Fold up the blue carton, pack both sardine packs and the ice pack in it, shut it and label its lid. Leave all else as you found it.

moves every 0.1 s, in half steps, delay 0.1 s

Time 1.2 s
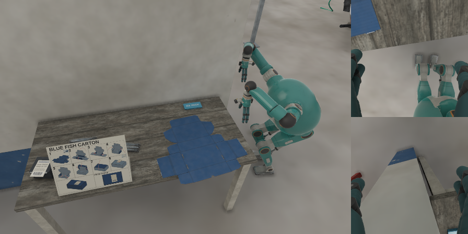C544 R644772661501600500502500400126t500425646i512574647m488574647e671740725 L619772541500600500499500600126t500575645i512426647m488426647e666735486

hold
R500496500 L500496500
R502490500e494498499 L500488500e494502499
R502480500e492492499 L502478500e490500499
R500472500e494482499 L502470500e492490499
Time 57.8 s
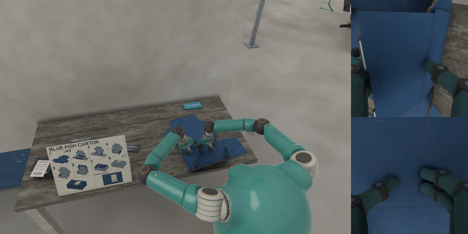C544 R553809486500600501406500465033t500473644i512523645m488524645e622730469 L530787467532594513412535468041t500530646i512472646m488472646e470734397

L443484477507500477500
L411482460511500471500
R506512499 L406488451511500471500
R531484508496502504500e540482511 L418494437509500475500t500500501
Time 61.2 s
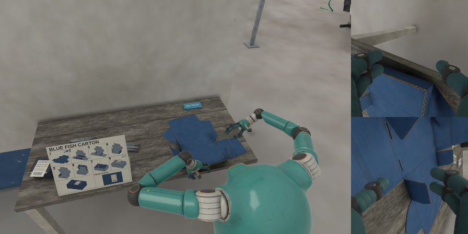C544 R594789506422554470441420511061t500460646i512538646m488538647e676740461 L547795431539591514414541470099t500559646i512443647m488443647e464745379

R487504514470518500500 L595530533496498515500
R487504514468518500500 L593526537495500511500
R487504512468518498500 L591522542497500506500
R487504512470518498500 L586516542498500504500
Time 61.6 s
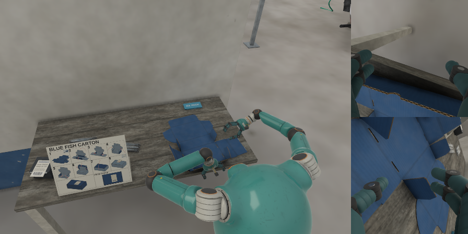C544 R592789509418548469443426535061t500460646i512538646m488538647e671743463 L565800438530595511411532468105t500562646i512439647m488439647e483752400

R487504514470518500500 L551510526
R487504512470518500500 L517504508
R487502512470518498500
R487502512470518498500 L498498498500500500500
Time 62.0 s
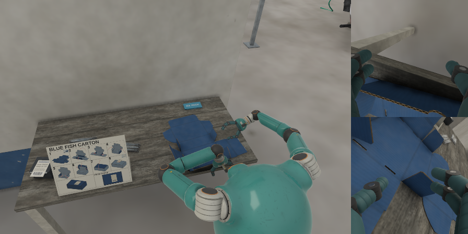C544 R588790512414541470449439561061t500460646i512538646m488539647e666745463 L574802443529595510410531468106t500562646i512439647m488439647e489753405

R487504514470518500500
R487504512468518500500e477520497 L500500500
R487504512468518500500e481520494
R487504512470518498500e483518496
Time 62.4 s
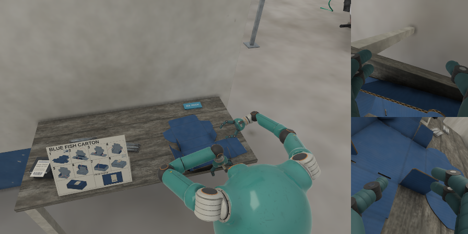C544 R586790515410534473459457580061t500460646i512538646m488539647e661748463 L574802443529595510410531468106t500562646i512439647m488439647e489753405

R487504514470518498500e483516496
R489504511468520500500e487512495
R487506512468520500500e490508497
R487502514470518500500e490510497
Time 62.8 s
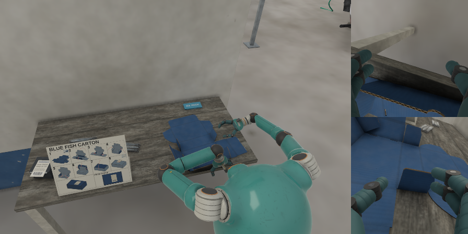C544 R583791518407529478471478593061t500460646i512538646m488539647e658751462 L574802443529595510410531468106t500562646i512439647m488439647e489753405

R487504512470518498500e489514495
R487502512470518498500e493512495
R487500512470518500500e496506496
R487508512468518500500
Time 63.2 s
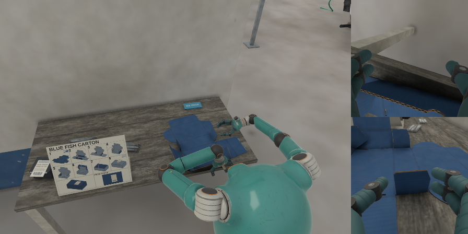C544 R580791520405526484484501599061t500460646i512538646m488539647e656753462 L574802442529595510410531468106t500562646i512439647m488439647e489753405

R487502514470518500500
R487502512470518498500e501514492
R487504512470520498500
R487502512470518500500
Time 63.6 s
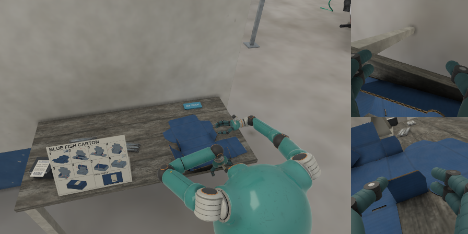C544 R578792523403524490496522598061t500460646i512538646m488539647e656756460 L574802442529595510410531468106t500562646i512439647m488439647e489753405

R485500512470518500500
R483504510468518500500
R479506507468518498500
R474504505471518497500
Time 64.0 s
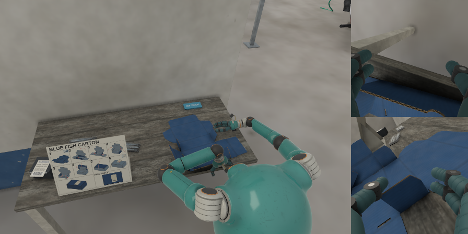C544 R574792525403523498509545589061t500460646i512539646m488539647e656757460 L574802443529595510410531468106t500562646i512439647m488439647e489753405

R482502504484512500500
R494502501494504501500
hold
hold
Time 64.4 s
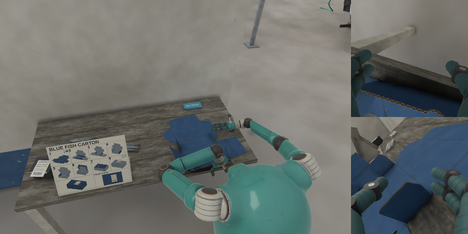C544 R571793526403524502515554583061t500460646i512538646m488539647e656758459 L574802442529595510410531468106t500562646i512439647m488439647e489753405

hold
hold
R500498502
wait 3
R462508484498502500500
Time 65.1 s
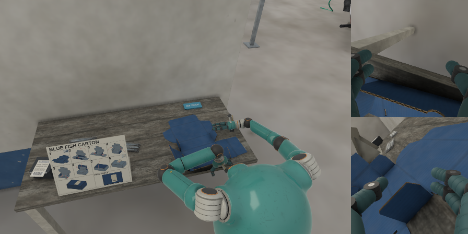C544 R571793526403524502515554583061t500460646i512538646m488539647e656757459 L574802442529595510410531468106t500562646i512439647m488439647e489753405

R432514470496502498500 L498498502
R448508470 L497498508
R488498481e516500496 L494500515
R507496487e524498497 L494500517
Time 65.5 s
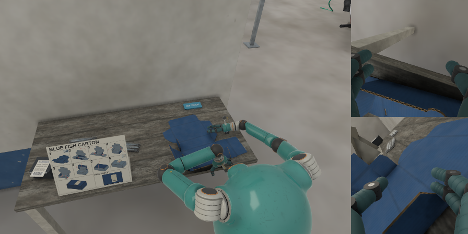C544 R561794521403524503516555582061t500460646i512539646m488539647e656760458 L573802444529595510410531468106t500562646i512439647m488439647e489752405

R507494487500498502500e520500498 L494500519
R505494489e516500498 L492502521
R503492492500498500500e512498499 L491504525
R503490494502498500500 L489504529
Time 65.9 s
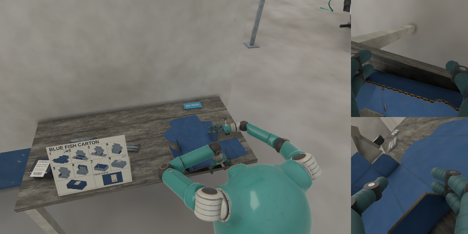C544 R563793518403524502515555582062t500460646i512539646m488540647e659759457 L572802448529595510410531468106t500562646i512439647m488439647e489752406

R503492494 L489506529
R503494494500498500500 L489506527m500501500
R503492492502496500500m500498500 L491506525
R508486481510492501500 L494504517
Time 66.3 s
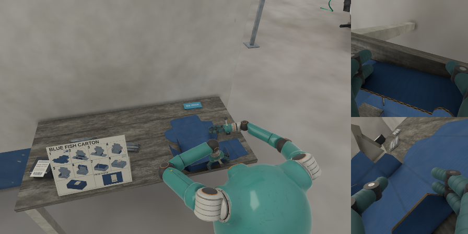C544 R563791517403524500514555583062t500460646i512539646m488541647e661759457 L570803454529595510410531468106t500562646i512439647m488438646e490751407

R515480470516486500500m500497500
R518480464518484500500 Lm500502501
R518482462518482502500m500495500
R519486459520482502500m500493500
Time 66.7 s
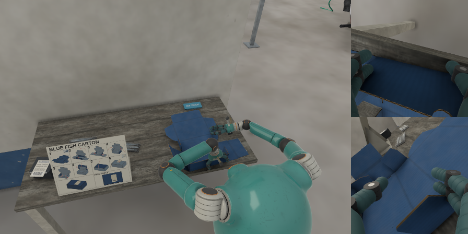C544 R566787511403524494505544590064t500460646i512539646m488544647e667758456 L570803455529595510410531469106t500562646i512439647m488439647e490751407

R519490457520482502500m500491500
R521496457521482504500
R521500457521482504500m500490499
R521506457518482502500m500489499
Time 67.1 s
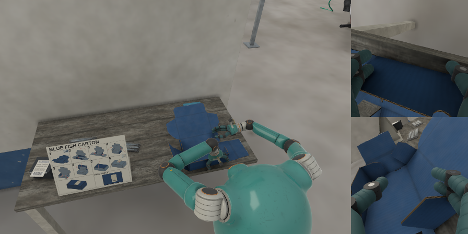C544 R570785502404523485492528596064t500460646i512539646m488543647e672759453 L570803455529595510410531469106t500562646i512439647m488439647e490751407

R521512455516480502500 Lm500502500
R519518455517480504500m500490500e515506488
R517524456517480504500m500490500e513508488
R517530458519480506500e508514485
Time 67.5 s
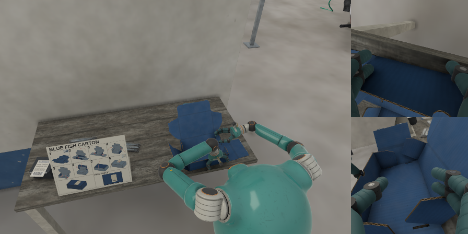C544 R574785494406524475477512597061t500460646i512539646m488539646e676760451 L570803455529595510410531469106t500562646i512439647m488439647e490751407

R516534462519482506500m500493500
R511534473517486504500
R504532483513490505500m500498500
R501530490513492505500m500501501
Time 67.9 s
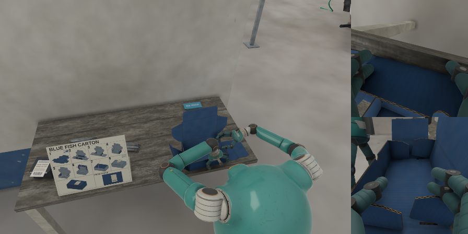C544 R577789487408524468466494594058t500460646i512539646m488532646e676762448 L570803455529595510410531469106t500562646i512439647m488439646e490751407

R499528492510494503500m500503501
R493524493504498500500m500504501
R485524492m500504500
R479524490498500498500m500503500
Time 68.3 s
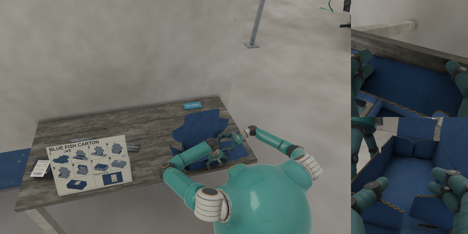C544 R576791485409524467463485592059t500461646i512539646m488536647e675764448 L570803455529595510410531469106t500562646i512439647m488439646e490751407

R479524488t500498500m500502500
R485522492m500501500
hold
Rt500498500
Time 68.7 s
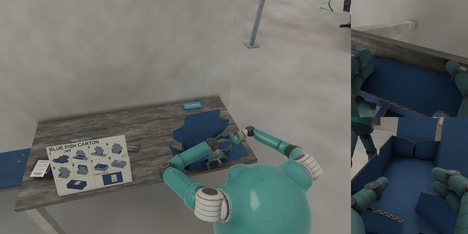C544 R572791484409525467463486592062t500460646i512539646m488541647e674764448 L570803455529595510410531469106t500562646i512439647m488439646e490751407

Rt500498500m500497500
R500520496 Lt500496500i500504500m500506500
R501520492498504502500m500496500 Lt500488500i500512500m500513500
R502522486498510502500
R504522481498512500500t500498500m500495500 Lt500491500i500512500m500513501
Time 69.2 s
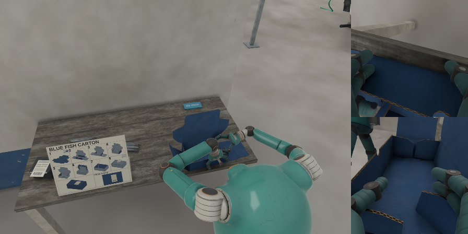C544 R572791483408524468464486592062t500460645i512539646m488541647e675765447 L570803455529595510410531469094t500556646i512446647m488444646e490751407

R504522481500512500500 L494500497t500495500i500512500m500514501
R502522486500508502500 L480494468500506498500t500496500i500512500m500513501
Rt500496499m500495500 L462486438502512496500t500495500i500512500m500512500
L436486437503510490500t500493500i500512500m500512500
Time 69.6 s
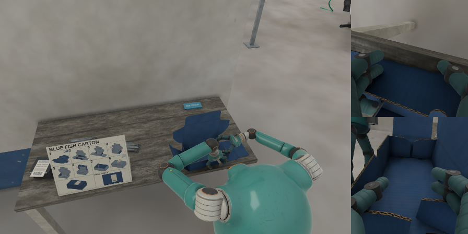C544 R573791482407525474470487595061t500461645i512539646m488539646e679765445 L567802450530595510409532472073t500548646i512459647m488457647e484751402

Rt500497500 L412490454504504485500t500492500i500511500m500512500
Rt500497500 L399494464504500483500t500492500i500505500m500511500
L399492466502500486500t500489500i500505500m500505500
L400492468502502486500t500488500m500504500
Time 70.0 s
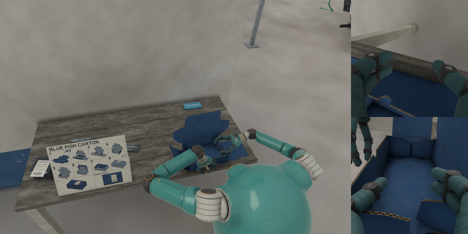C544 R572791481407525474470488595063t500459645i512539646m488539646e679765445 L546800439542590512413543476051t500538646i512470647m488470647e466748381

L398494468504502485500t500497499i500505499m500504499
Rt500498500 L400494468504500483500t500490498i500510498m500510498
Rt500499501 L400494468504500483500t500496499i500502499m500503499
L400494468504500485500t500489498i500505499m500505499
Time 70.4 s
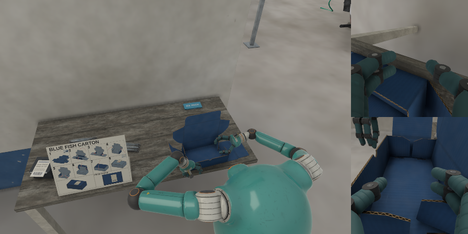C544 R573791481407525474470488595063t500459645i512539646m488539646e679765445 L527798433552585514419553477036t500530645i512477646m488476646e456740359

Rm500497501 L400494469504500485500t500501501i500495501m500495501
L398496476504500485500e489466437
Rt500499500 L397500484504498483500e494478452
Rm500497500 L395504500506494481500
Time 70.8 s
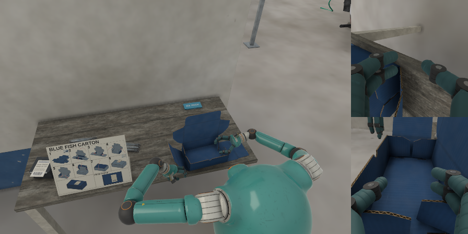C544 R573791481407525474470488595062t500459646i512539646m488539647e679765445 L502797427562576518427565479038t500528645i512473646m488473646e453733345

L399508518506492483500
Rt500499500 L419506546504494485500
L438504572503496490500
Rm500498499 L466502591
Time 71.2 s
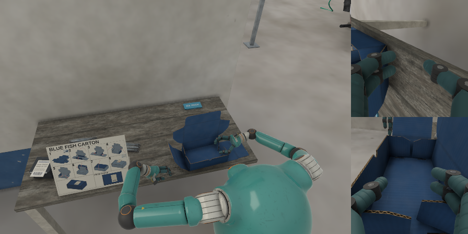C544 R573791481407525474470488595062t500459646i512539646m488538647e679765445 L485798433570568524436573478039t500529646i512473646m488472647e455740350

L489500594500500500500e519520594
Rm500499499 L524492564500502500500e513508561
Rt500500499 L554486528502504498500e504502520
R503520494 L568488512503504492500
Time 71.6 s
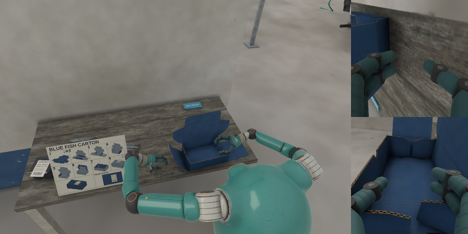C544 R572791481407525474470488595062t500460646i512539646m488538646e679765445 L486796449571566523437575479039t500529646i512473646m488472647e458743363

L568490514505504487500
Rt500498500 L569494520504504483500
Rm500499500 L567494520504504483500
Rm500499501 L569492520504504485500
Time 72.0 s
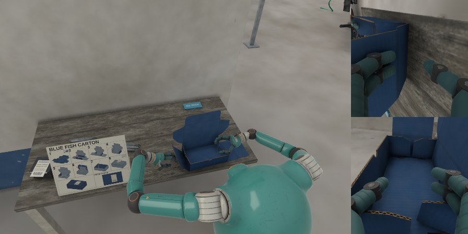C544 R573791481407525474470488595061t500461645i512539646m488539646e679765445 L503794453579557523445582484039t500529646i512473646m488472647e460748366

L567490520505502487500e512516517
Rt500498501 L567486520
L563484519500500500500
R502518496 L544488513496500517500
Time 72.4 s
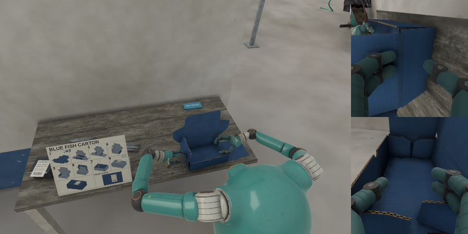C544 R573791481407525474470488595062t500460646i512539646m488540647e679765445 L517791457582553523449585486039t500529646i512473646m488473646e462750369

Rt500498500 L525498507492500531500
R502516496 L517504506489500540500i500498501
L515510506487500542500i500497501
L515512504487500542500
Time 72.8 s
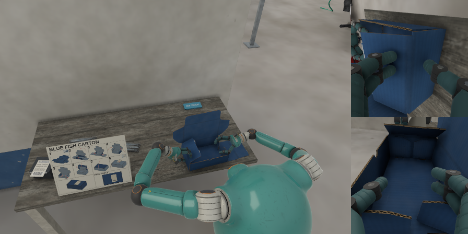C544 R573791481407525474470488595062t500460646i512539646m488539647e679765444 L521791458568571519431570481038t500529646i512474646m488472647e461741376

Rm500498500 L515512504487498542500i500497501
L512516503487498544500i500498501
Rm500498500 L510520503489500544500i500499501e519468556
L508528503487500544500
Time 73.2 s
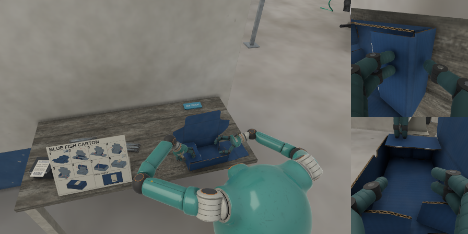C544 R573791481407525474470488595062t500460646i512539646m488539647e679765444 L523793458542590512414544476040t500529646i512471647m488472646e464734387

L506536503489500540500
R502520498 L500546502491500529500i500501500m500501500
R502522496 L496552500494500519500
Rt500499499 L494536501i500502500
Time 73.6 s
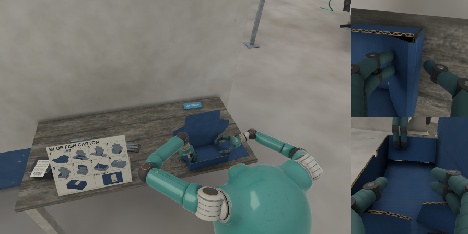C544 R573791481407525474470488595062t500459646i512539646m488539647e679765444 L523803458518598505405518474041t500529646i512470647m488471646e469734395

Li500502500
L498504500i500503500m500502500
hold
hold
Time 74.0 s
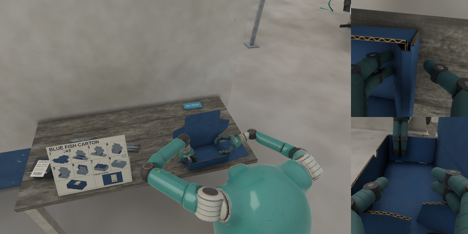C544 R573791481407525474470488595061t500460645i512539646m488539647e679765445 L523804458517598505405518474040t500529646i512471647m488472646e470735395

Rm500498499 Li500503499
Lt500496500m500501500
Rt500498501 L494500499t500495500i500502499m500500501
L490498497t500495500i500501500m500499500
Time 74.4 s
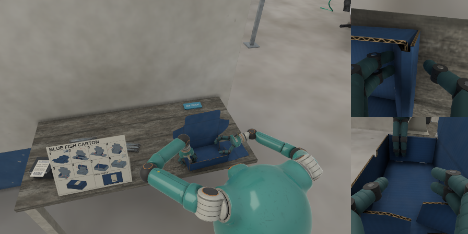C544 R573791481407525474470488595061t500460645i512539646m488538646e679765445 L523804458517598505405518474038t500526646i512471647m488471647e469735395

L486498498t500495500i500501500
L486498498t500495500i500501500
Rt500498500m500499501 L490496499t500495500
Lt500495500i500502499m500501500
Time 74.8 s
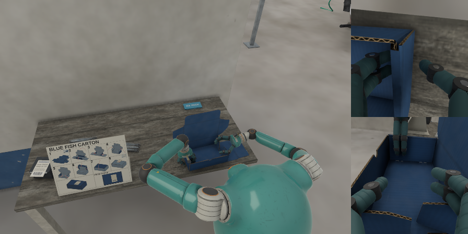C544 R573791481407525474470488595062t500460646i512539646m488538646e679765445 L520804457517598505405517474035t500521646i512469647m488469647e468735394

Lt500495500
Lt500495500i500502499
L498500502t500495500
Lt500495500i500501499
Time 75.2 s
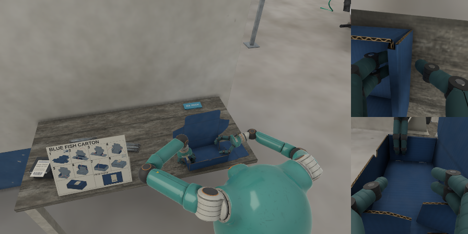C544 R573791481407525474470488595062t500460646i512539646m488539647e679765445 L520804457517598505405517474030t500515646i512468647m488468647e468735394

Lt500495500
R502518496 Lt500495500
R504488500508498503500e510492499 Lt500495500i500501500
R504454502517496504500e519478508 Lt500495500i500501500
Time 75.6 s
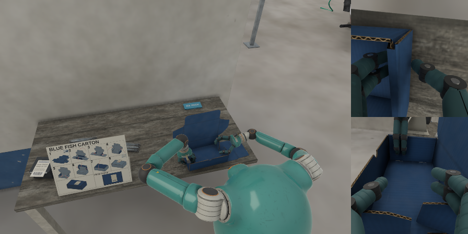C544 R573791481407525474470487595062t500460646i512539646m488539647e680764445 L520804457517598505405517474025t500509646i512467647m488468647e468735394

R488442503529494507500t500499500m500499500e507480511 Lt500496498i500504500m500506499
R472460501539490507500t500501500m500501500e489488513 Lt500487493i500512498m500513497
R462474500545488507500e480494514 Lt500480487i500519495m500520494
R460486499547488505500 Lt500479487i500518495m500520494
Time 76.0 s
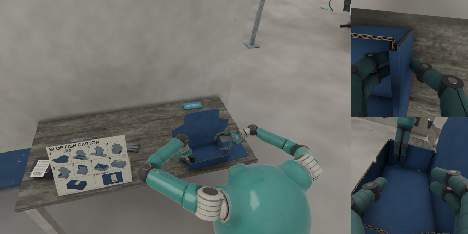C544 R569781481407528475465464587063t500459646i512539646m488538647e679760448 L520803458517598505405517474019t500506645i512470646m488470647e468734394

R459488497545488503500t500501500 Lt500479487i500519495m500521494
R459486497545488503500 Lt500479488
R460486499545488503500
R459488497545488503500 Lm500520495
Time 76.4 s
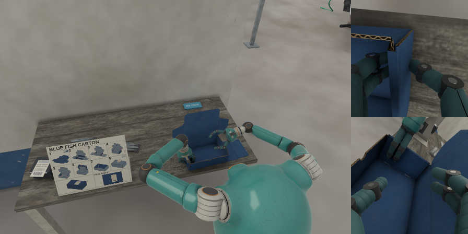C544 R559777481409535477459433562062t500459646i512539646m488539647e674760452 L520804458517598505405518474017t500506644i512471646m488471646e468734394

R459488497545488503500 L500506500
R459488497545490503500 L500510500
R459486497545488505500 L500514500
R459488497545488505500 L500514500
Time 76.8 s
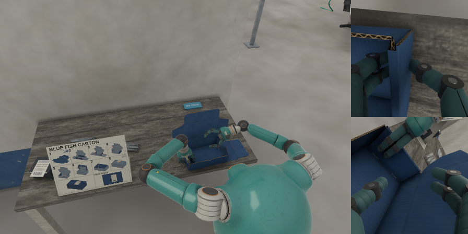C544 R551775480410539482457417536062t500460646i512539646m488539647e668759455 L520804458517598505405518474017t500506644i512471646m488471646e468735393

R454490499545490503500e472490517 L500516498
R445490498543492505500e466490518
R429492498535496508500
R413498498525502511500
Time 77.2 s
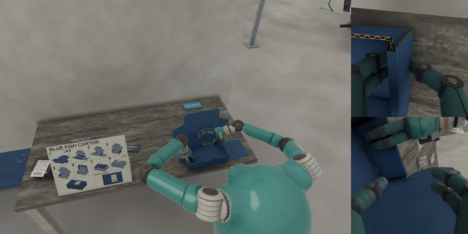C544 R540772480409540488459409504062t500460646i512539646m488539647e659758458 L520805458518598506405518474017t500506644i512471646m488471646e468735393

R403506501514510513500
R401512500504514514500
R407524493499512510500
R416536490499508506500
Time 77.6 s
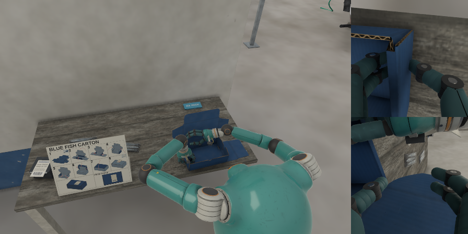C544 R520773479405532497468405499062t500460646i512539646m488539647e643763457 L520805458518598506405518474017t500506644i512471646m488471646e468735393

R447534492
R482524498
R500522504 Lt500480489
R504520504
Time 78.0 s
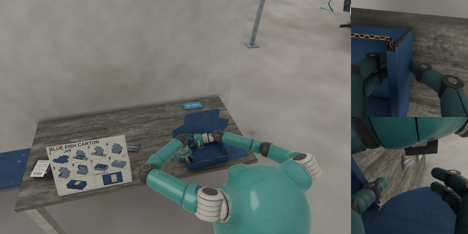C544 R511780478405530500470405500060t500462645i512539646m488539647e636765454 L520805458518598506405518474017t500506644i512471646m488471646e468735393

R502518502
Rt500495500
Rt500493500
Rt500491500
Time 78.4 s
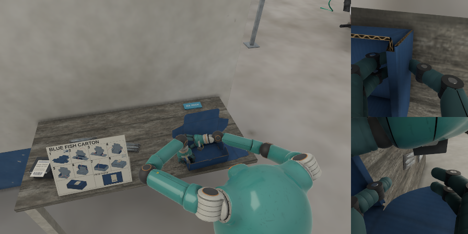C544 R511781478405531500469405500055t500466645i512539646m488539647e636765454 L520805458518598506405519474017t500506644i512471646m488471646e468735393

Rt500490501
R500506502t500488501 L500510498
R500498502t500488501 L500506498
R502494502t500488500 L500504498
R502490502t500489500 L500500498498500502500
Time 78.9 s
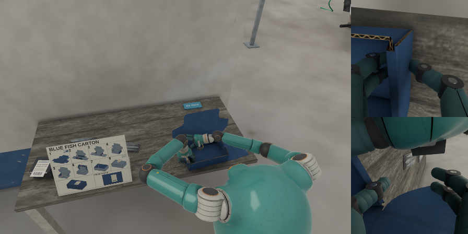C544 R510780478405531500469405500061t500461646i512539646m488539647e636765455 L520804458518598505405518474017t500506644i512471646m488471646e468735394

L498498498
hold
Rt500497500 L500500498
R502502500t500499500
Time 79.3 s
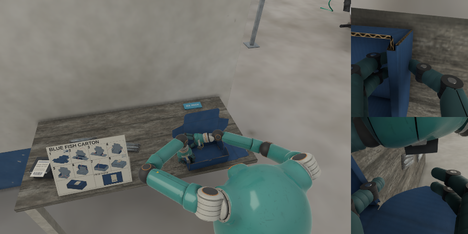C544 R511778478405531500469405500067t500455646i512539646m488539647e637765455 L520804458517598505405518474016t500505644i512472646m488473646e468735394

hold
Rt500501500
Rt500502500
Rt500502500
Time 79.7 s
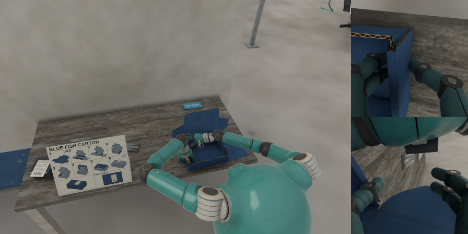C544 R511778478405531500469405500066t500456646i512539646m488539647e637765455 L520804458517598505405517474015t500505644i512473646m488473646e468735394

Rt500503500
Rt500503500
Rt500503500
R500498500 L498502500501500494500
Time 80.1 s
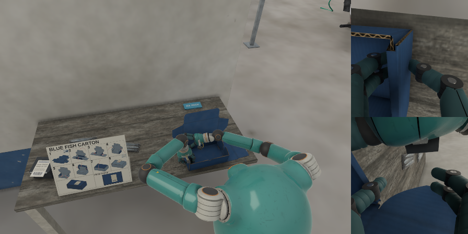C544 R511778478405531500469405500063t500459646i512539646m488539647e637765455 L520804458517598505405518474015t500505644i512473646m488473646e468735394

R500494500 L498504500504500485500
L496504498506500481500
L498504498506500481500
L498504500504500481500t500483490i500516495
